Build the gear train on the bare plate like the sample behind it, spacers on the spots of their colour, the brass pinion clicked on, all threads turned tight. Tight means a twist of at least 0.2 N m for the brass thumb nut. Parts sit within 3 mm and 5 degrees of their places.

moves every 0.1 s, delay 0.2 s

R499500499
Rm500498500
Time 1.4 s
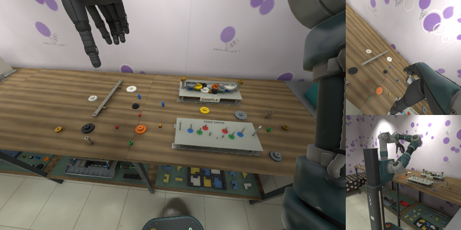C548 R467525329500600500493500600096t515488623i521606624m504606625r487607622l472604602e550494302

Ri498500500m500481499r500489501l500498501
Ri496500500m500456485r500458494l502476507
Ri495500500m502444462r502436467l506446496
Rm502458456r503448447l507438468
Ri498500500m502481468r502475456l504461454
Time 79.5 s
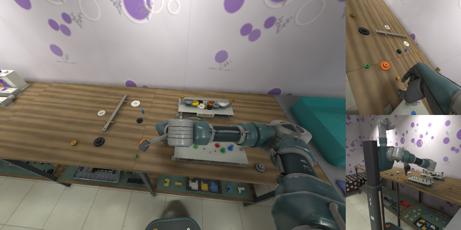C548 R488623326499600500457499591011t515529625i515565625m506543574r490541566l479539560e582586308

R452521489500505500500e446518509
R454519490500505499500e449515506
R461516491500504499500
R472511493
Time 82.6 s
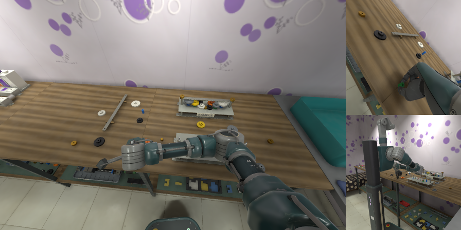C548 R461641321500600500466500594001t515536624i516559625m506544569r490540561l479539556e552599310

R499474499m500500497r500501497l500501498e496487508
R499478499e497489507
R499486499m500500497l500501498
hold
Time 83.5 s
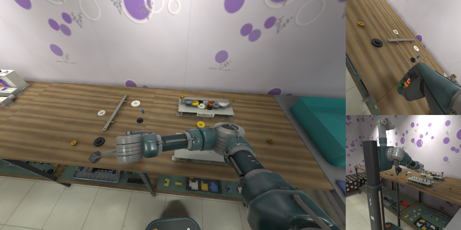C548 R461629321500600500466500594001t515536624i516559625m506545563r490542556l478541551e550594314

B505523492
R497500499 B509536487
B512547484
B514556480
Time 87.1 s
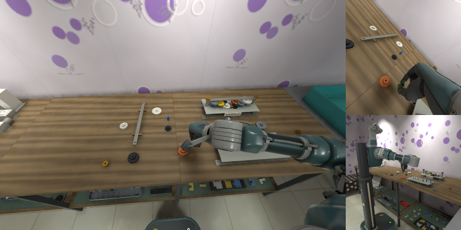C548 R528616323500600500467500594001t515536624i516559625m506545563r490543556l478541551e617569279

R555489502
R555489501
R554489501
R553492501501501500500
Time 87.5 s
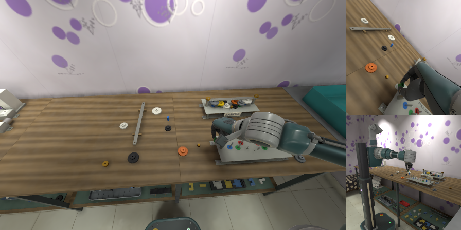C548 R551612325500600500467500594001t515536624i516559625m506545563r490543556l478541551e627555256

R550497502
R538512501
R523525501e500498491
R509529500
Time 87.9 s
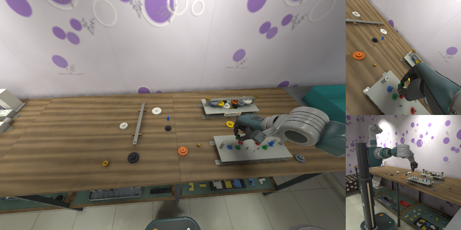C548 R572609326500600500468500595001t515536624i516559625m506545563r490543556l478541551e628544237

R502522500
R499512499
R498504499
hold
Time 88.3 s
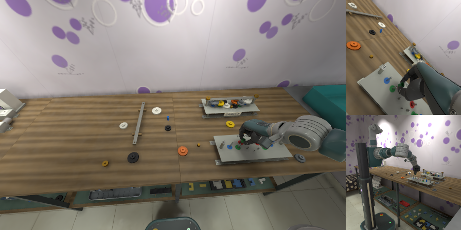C548 R579618326500600500468500595001t515536624i516559625m506545563r490543556l478541551e628544236

hold
hold
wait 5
R499503499500500501500
R499506499501500502500
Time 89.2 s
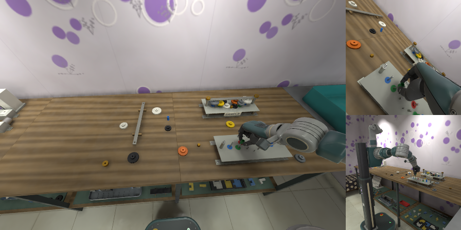C548 R579619326500600500468500595001t515536624i516559625m506545563r490543556l478541551e628544237

R499507499
R500506499
hold
hold
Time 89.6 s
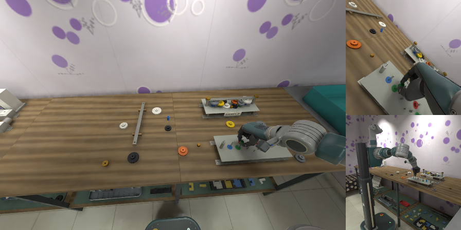C548 R579622326498600501468498595001t515536624i516559625m506545563r490543556l478541551e628544237

hold
R499500499
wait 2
R498505499
R498510499
R499514499
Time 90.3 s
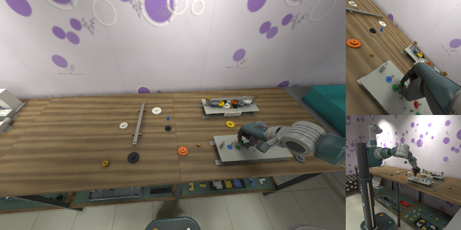C548 R579622326498600501468498595001t515536624i516559625m506545563r490543556l478541551e628544237

R499514499
R499512499
R498510499t501506498i501495498
R499506500t500502500i500498500
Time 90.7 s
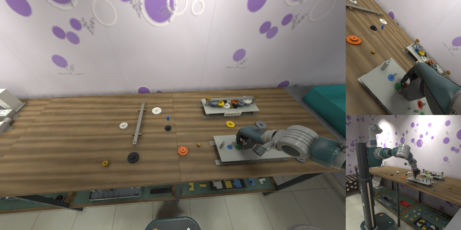C548 R579628326498600501468499595001t515536624i516559625m506545563r490543556l478541551e628545239

R499503499t500499500i500501500
R499501499t500498500i500501500
Rt500498500i500502500
Rt500498500i500502500
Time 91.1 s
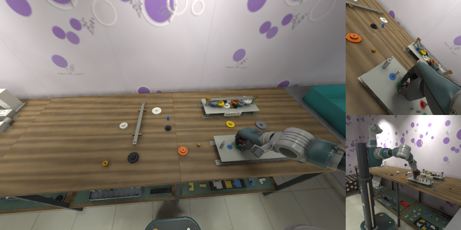C548 R579630326498600501468498595003t515535624i516561625m506545563r490543556l478541551e628546240

Rt500497500i499504500
Rt500495500i500502500m500500502r500498503l500499503
Ri500502500m500499507r500498506
Ri500501500m500499505r500499505l501498506
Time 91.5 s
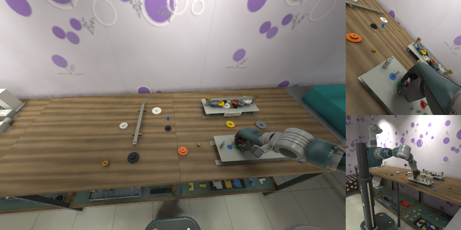C548 R579630326498600501468498595007t515532624i515564625m506545563r490542556l478541551e628546240

R499494499m500499507r500500503
R499485499m500500505r500500502l500500503
R498472499m500500505r500500502l500500502
R497459500r500500502
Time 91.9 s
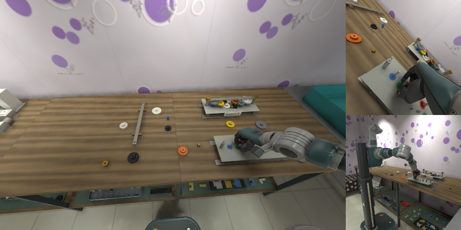C548 R579629326498600501468498595010t515529624i515565625m506543570r490541562l478539557e628546240

R486460507r500500502
R469476518m500500501r500500502l501500501
R454495527r500500502
R449506532
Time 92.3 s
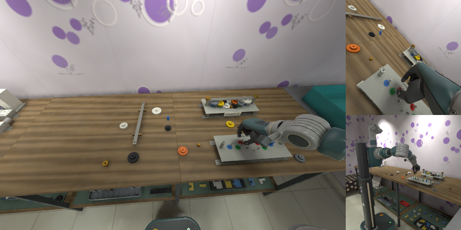C547 R574614329498600501468498595010t515529624i515565625m506543574r490541564l478539559e628546241

R449511532500500499500
R450512530e483533560
R450512530e479528557
R450511529
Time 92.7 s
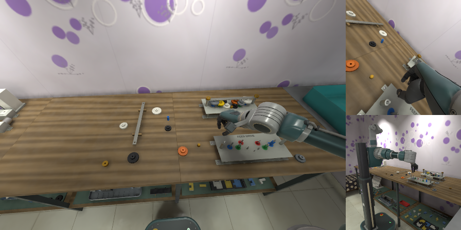C548 R556617340499600501468499595010t515529624i515565625m507543574r490541566l479539559e626557258

R450512529500500500500
R451512529
R451512530
R450512530
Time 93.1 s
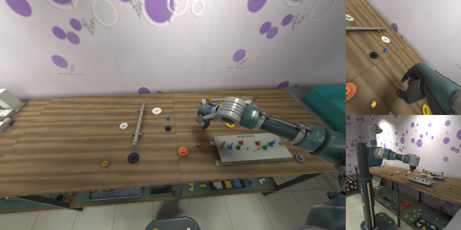C548 R537623352499600500467500595010t515529624i515565625m507543574r490541566l479539559e616569281

R450511530
R450511530500500499500e455514536
R452511529e454509533
R454511527
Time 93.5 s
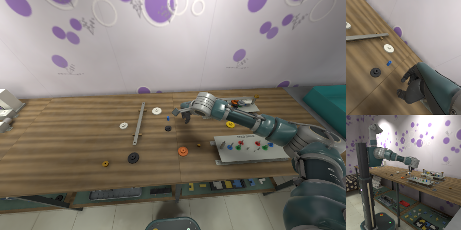C548 R517628365499600500467500595010t515529624i515565625m507543574r490541566l479539559e600578298

R461509523
R471506516
R484503509
R493501503
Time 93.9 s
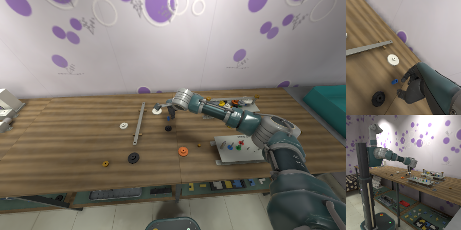C548 R499632376500600500467501595010t515529624i515565625m507543574r490541566l479539559e579582311

hold
hold
hold
hold
hold
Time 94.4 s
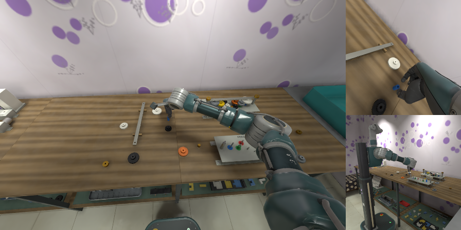C548 R497633377500600500467500595010t515529624i515565625m507543574r490541566l479539559e577583312

hold
R499506499
R499513499
R499516499
R499513499t500502500i500498500
R499508499t500505500i500496500
R500504499
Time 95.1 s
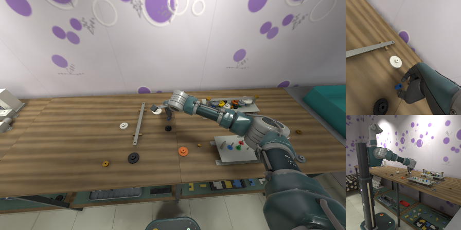C548 R497637377500600500467500595010t515529624i515565625m507543574r490541566l479539559e577585311

R500501499t500504500i500496500
Rt500504500i501496500
Rt500504500i501496500
Rt500501500i500499500
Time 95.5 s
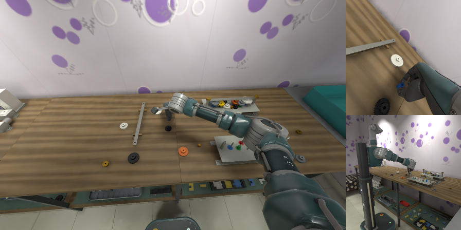C548 R497640377500600500467500595003t515534624i515561625m507543574r490541566l479539559e577586311

Rt500505498i500495498m500500499r500500499l500500499
Rt501508497i501492497m500500497r500500497l500500497
Rl501500497
R499499499t501508498i501492498m500500497r500500497
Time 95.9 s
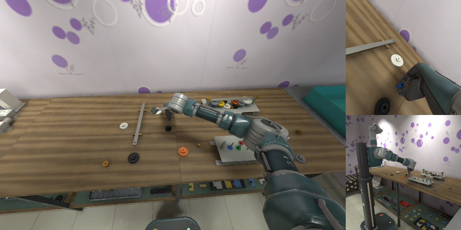C548 R497639377500600500467500595002t515534625i516560626m506543574r490541565l479539559e577586311

Rm500500497r500500497l501501498
R499494499m500500497l500500498
R500486498m500500497r500500497l500500498
R508478493m500500497r500501497l500500498e512488500
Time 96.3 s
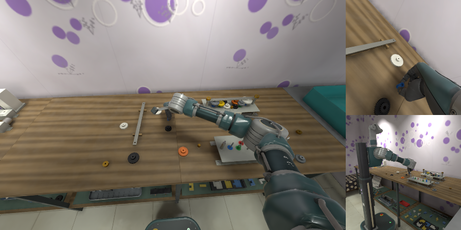C548 R497639377500600500467500595001t515535624i516559625m507544570r490541562l479540556e577586311

R521475484
R533476475m500500497r500501497l500501498
R541480470
R544485468m500500497r500501498l500501498
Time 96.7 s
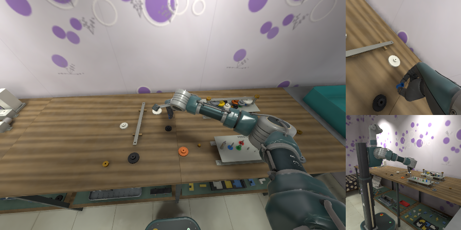C548 R501632375500600500467500595001t515535624i516559625m507544567r490541558l479540553e582582310

R544486467
R544487467
R544487467m500501499r500501499l500501500e542480462
R545487467
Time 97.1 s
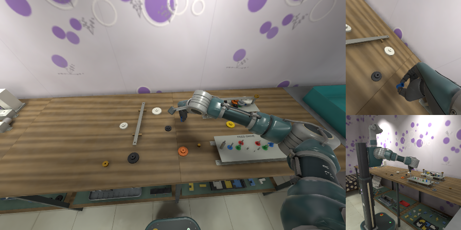C548 R520624361500600501468499595001t515535624i516559625m507544564r490542556l478541551e604576295

R545487467
R544487467
R544487467
R544486467
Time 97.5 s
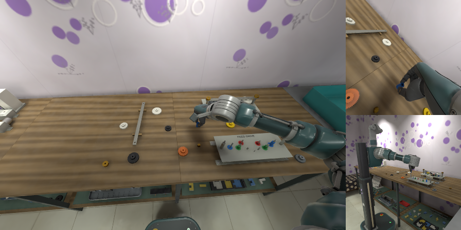C548 R536620350500600500468500595002t515535624i516559625m507545563r490543556l478542551e615570282

R545487467
R544489468
R542493470
R533499475
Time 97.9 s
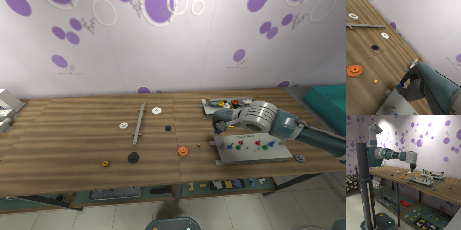C548 R555615337500600500468500595002t515535624i516559625m507545563r490543556l478542551e626558260

R521506483
R510508492
R504506497
hold
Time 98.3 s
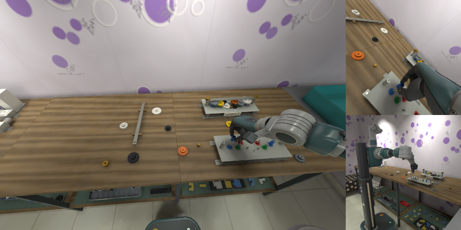C548 R568614327500600500468500595002t515535624i516559625m507545563r490543556l478542551e628547243

hold
hold
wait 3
R498501499502500500500
R498502500503500501500
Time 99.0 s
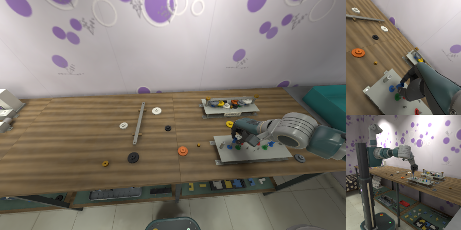C548 R570615326500600500468500595002t515535624i516559625m507545563r490543556l478542551e628547241

R499503499
R499503499501500501500
R499504499
R499504500
